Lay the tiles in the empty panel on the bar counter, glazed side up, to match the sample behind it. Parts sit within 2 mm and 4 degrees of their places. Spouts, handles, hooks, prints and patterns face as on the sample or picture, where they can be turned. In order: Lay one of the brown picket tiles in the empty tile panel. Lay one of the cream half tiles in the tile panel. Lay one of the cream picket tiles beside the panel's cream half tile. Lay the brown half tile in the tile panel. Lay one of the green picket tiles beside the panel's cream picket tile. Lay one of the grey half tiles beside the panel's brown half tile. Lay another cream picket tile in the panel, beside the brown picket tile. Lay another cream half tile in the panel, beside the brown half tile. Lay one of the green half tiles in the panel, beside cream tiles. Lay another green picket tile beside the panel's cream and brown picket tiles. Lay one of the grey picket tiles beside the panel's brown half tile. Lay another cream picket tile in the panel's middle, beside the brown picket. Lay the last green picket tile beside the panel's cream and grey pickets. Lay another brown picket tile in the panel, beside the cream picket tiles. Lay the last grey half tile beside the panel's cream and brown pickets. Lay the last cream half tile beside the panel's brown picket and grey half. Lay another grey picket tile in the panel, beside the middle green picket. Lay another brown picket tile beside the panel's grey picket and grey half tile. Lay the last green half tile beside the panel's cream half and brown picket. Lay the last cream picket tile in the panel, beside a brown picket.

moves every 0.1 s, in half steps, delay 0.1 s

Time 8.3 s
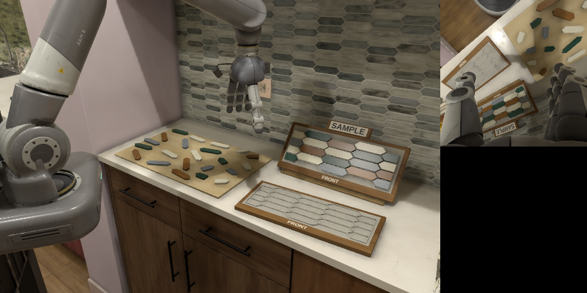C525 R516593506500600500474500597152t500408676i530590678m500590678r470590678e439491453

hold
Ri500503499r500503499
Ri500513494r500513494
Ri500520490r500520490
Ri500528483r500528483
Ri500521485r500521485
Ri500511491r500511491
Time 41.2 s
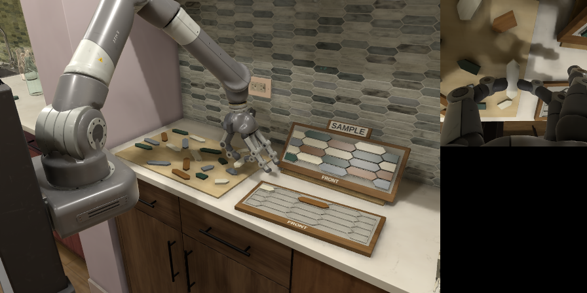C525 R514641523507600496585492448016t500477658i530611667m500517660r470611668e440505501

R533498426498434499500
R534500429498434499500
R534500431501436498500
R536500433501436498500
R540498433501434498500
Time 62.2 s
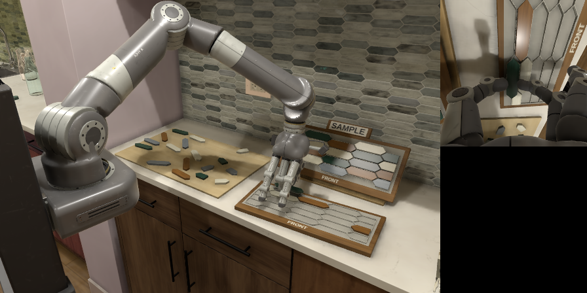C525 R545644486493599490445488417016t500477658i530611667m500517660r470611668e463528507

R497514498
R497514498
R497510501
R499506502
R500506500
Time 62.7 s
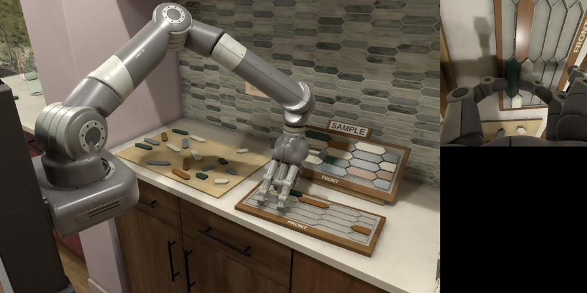C525 R544647486493599490444488418016t500477658i530611667m500517660r470611668e464530507

hold
hold
hold
Rt500501499m500498499
R500498500t500500499m500499500
R500496500t500498500m500502500
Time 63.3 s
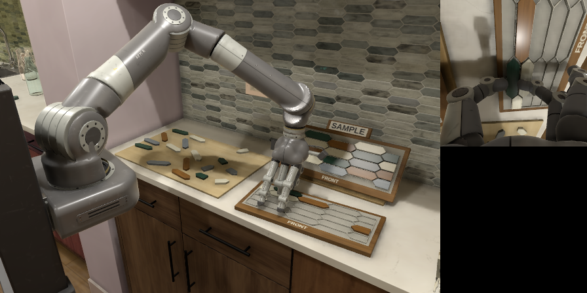C525 R544648486493599490444488418016t500477658i530611667m500517660r470611668e465530508

R500494500t500497500m500503500
R496488502t500494500i500503498m500508500r500503498
R487482508501494498500t500492500i500508494m500511500r500508494
R467476524501482498500t500494500i500510492r500511492
R445476538500472500500t500497500i500509493r500510492
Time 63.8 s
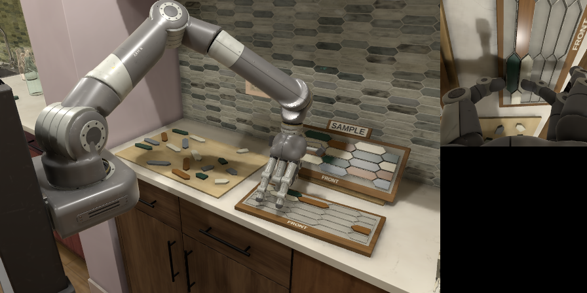C525 R542644487494599491447489416031t500471658i530615664m500526660r470615664e462528507

R425482553501462498500i500506496
R410488565501454498500i500504497r500502498
R403492569503450499500r500504496
R400498570502448501500
R401500568502448501500i500504496
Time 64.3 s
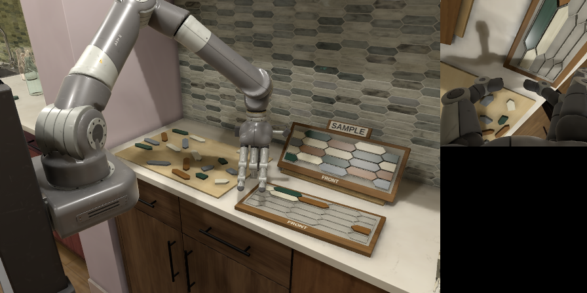C525 R519641504499600491486491401037t500469658i530621660m500529660r470621660e442514508

R401500571503448502500i500505496r500503497
R400500570503448502500
R403502569502450501500e438476487
R415512561502456501500r500503497e453488495
R432522548503466502500e471498500
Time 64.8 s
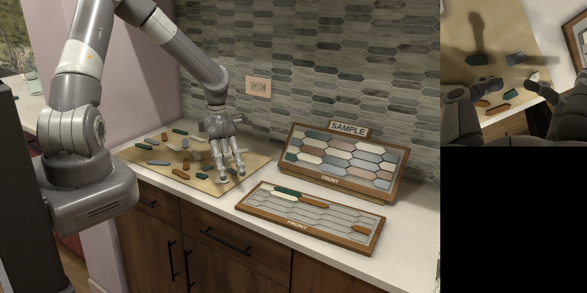C525 R492641523503600494535493407037t500469658i530625657m500529660r470620661e423505504

R454524532503480502500r500503497
R475518519502492501500r500503497
R487510508r500503497
R498504503r500503497
R501502498
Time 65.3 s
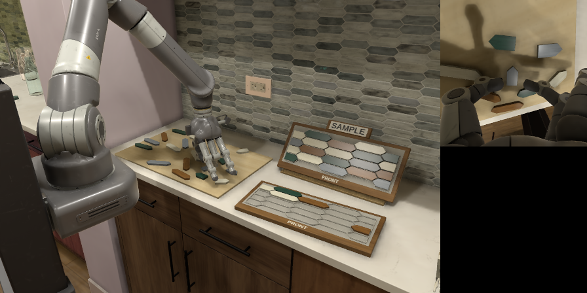C525 R482646530503600495548494412037t500469658i530625657m500529660r470617664e418505505

Rr500505496
R500500500
Rr500506495
Rt500504500m500496500r500506495
R502508501t500505500m500495500
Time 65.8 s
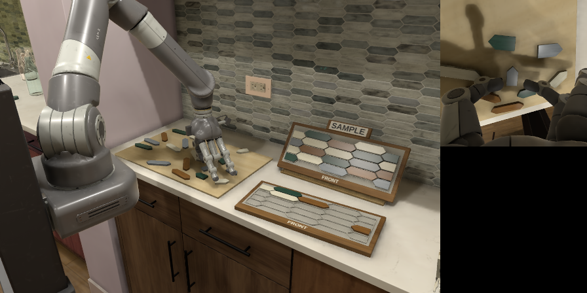C525 R482646530503600495547495412037t500469658i530625657m500529660r470621660e418506505

R502516501m500495500
R500516500t500503500m500495500
R500510500t500503500m500495500
R501506498m500495500
Rt500503500m500495500
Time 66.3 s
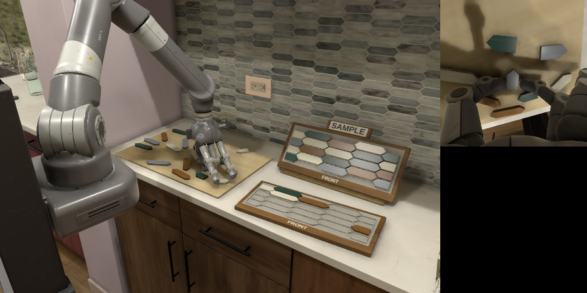C525 R482649530503600495547495412023t500474658i530625657m500521660r470625657e419507507

Rt500504500m500495500
Rt500504500m500495500
Rt500504500m500495500
Rt500501499i500499501m500497499r500499500
Rt500501498i500496504m500497497r500497503
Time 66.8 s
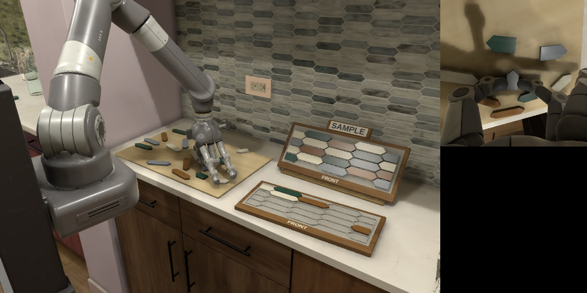C525 R483649530503600495547495412016t500477659i530625657m500517661r470624657e419507507

R500500500i500494505r500493506
R500498500i500494505m500497498r500492506
R500494500r500495504
R502486497
R508480491500496500500i500501499
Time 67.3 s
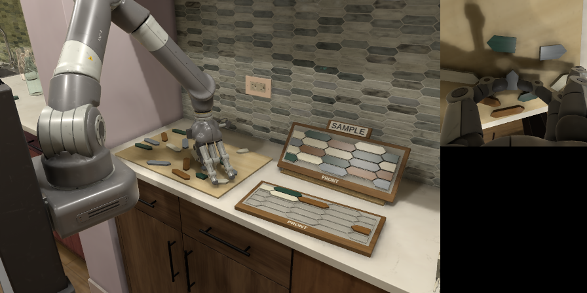C525 R483649530503600495547495412016t500477658i530615665m500516660r470613667e419507507

R521476480500488500500
R535474466500478500500
R553476446498468499500
R566480434498460499500
R576488423498454499500
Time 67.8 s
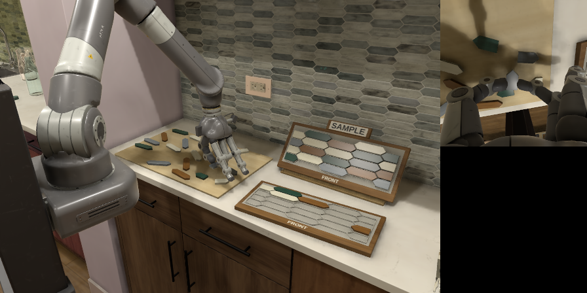C525 R492642520504600496565494424016t500477658i530613667m500516660r470613666e425502501

R582494418498450499500
R585496417498448499500
R583498416498448499500
R583498416498448499500
R585500417499448497500
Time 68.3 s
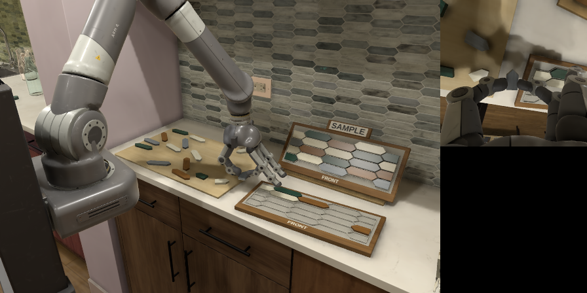C525 R515641497507600497593493464016t500477658i530612667m500516660r470614666e445497488

R585500417499450497500
R583498416499450497500
R583498416501448498500
R583500416501448498500
R584500414499448497500
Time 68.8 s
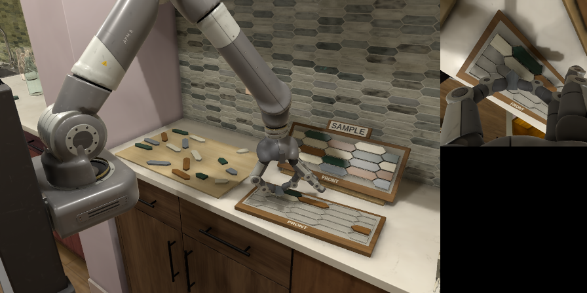C525 R539641474508600501599491513016t500477658i530612667m500516660r470614666e465498472

R583498416499448497500
R583500416502448497500e557526433
R585500417502448497500
R585500417501450498500
R582500418501450498500
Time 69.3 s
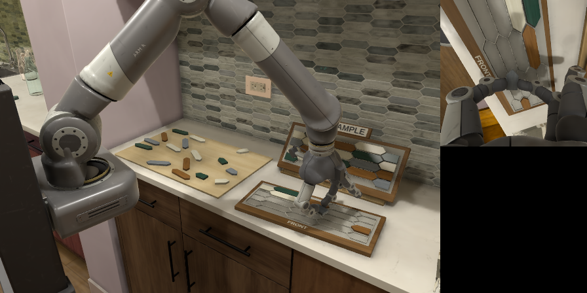C525 R563641451508599506580490560016t500477658i530612667m500516660r470614666e482505453

R572502425502456497500
R559506441502464497500
R541510460501478498500
R527514475
R512512489499498497500
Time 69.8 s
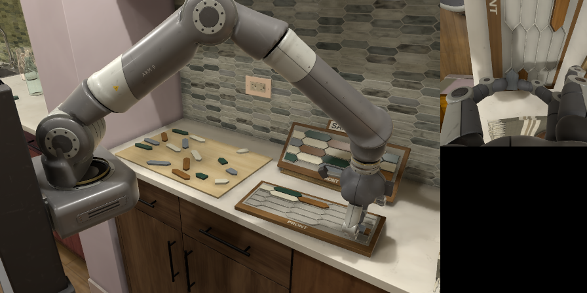C525 R579643435506599510556488582016t500477658i530612667m500516660r470614666e494517437

R504506498
hold
R498502499
hold
hold
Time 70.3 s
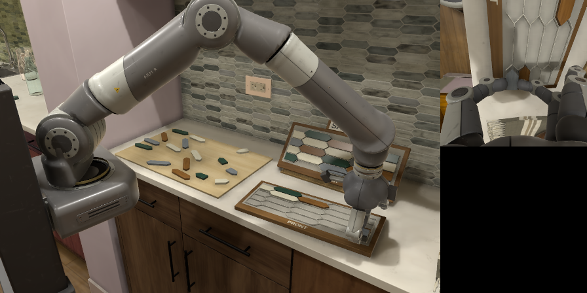C525 R580644434507599510556488582016t500477658i530612667m500516660r470614666e495518436

hold
R499506502
R498514503
R498514503
R502510501
R500506500
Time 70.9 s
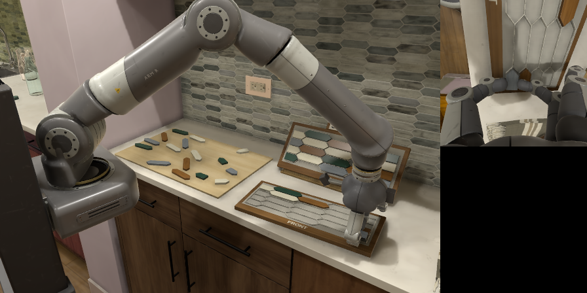C525 R580646434507599510556488582016t500477658i530612667m500516660r470614666e496519436

R500504500
R500502500
hold
hold
Ri500503498m500498499r500502498
Rt500501500i500501499m500499500r500501499
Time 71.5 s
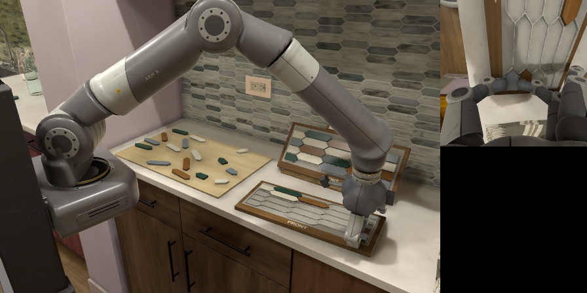C525 R580648434507599510556488582016t500477658i530612667m500516660r470613666e496520436

R500498500t500499500i500501500m500501500r500501499
Rt500497500m500502500
Rt500496500i500501500m500504500r500503498
Rt500491501i500506495m500512500r500507495
Rt500494500i500508493r500506495
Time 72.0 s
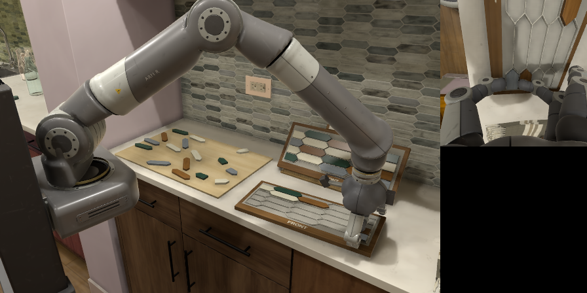C525 R580647434507599510556488582020t500475658i530613667m500518660r470610669e496520436

Ri500506495r500506495
Ri500510492r500508493
Ri500508493r500509493
Ri500507493
Rr500503497
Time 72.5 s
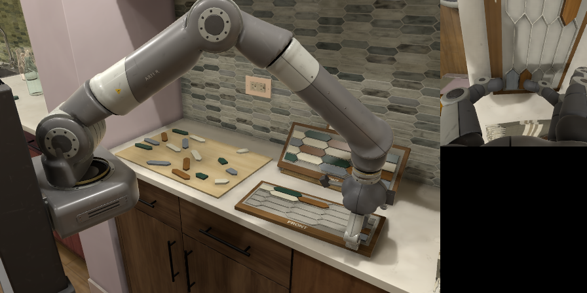C525 R580647434507599510556488582037t500469658i530620661m500529660r470623659e496520436

hold
R500498500i500505496r500501499
R499494502499500502500
R495488504
R491482510i500504496
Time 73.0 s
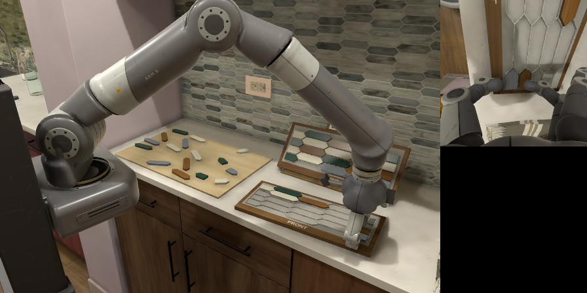C525 R580647434507599510556488582037t500468658i530622659m500529660r470625657e496520436

R473476530
R452476550500502500500
R433480571500504500500i500504496
R421488584499506502500
R415494590
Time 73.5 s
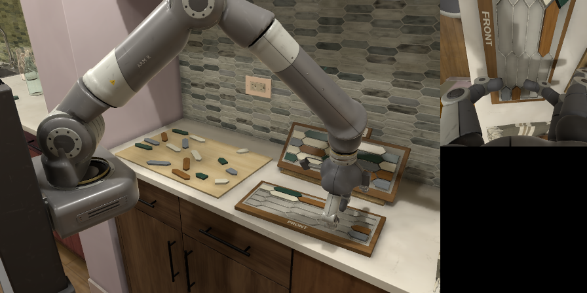C525 R567641447507599510557488581037t500468658i530622660m500529660r470625657e488510442

R414498592499504502500i500504496
R411500592499506502500
R411500592499506502500
R414500592499504502500i500503497e451476554
R414500592498504503500
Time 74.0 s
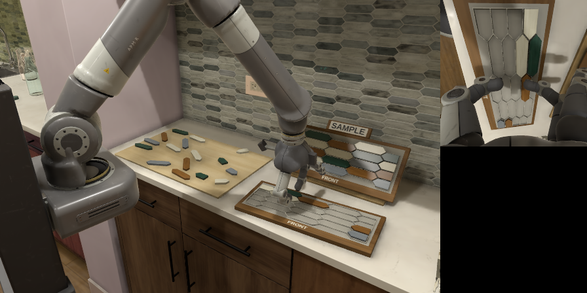C525 R543641473507599508562489578037t500468658i530622659m500529660r470625657e474499455

R413500593499504504500i500503497
R414498592501504503500
R412500591499504502500
R411500592499504502500i500503497
R413500593499504502500
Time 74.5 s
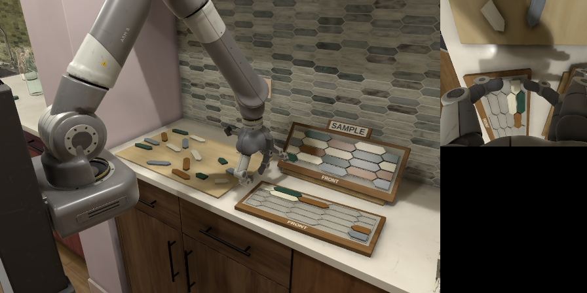C525 R518641499506600506565491575037t500468658i530621660m500529660r470625657e460494469

R414500592499506502500
R414500592499506502500i500503497
R414500592499504502500
R412500591502504501500i500503497
R412500591502504501500i500503497
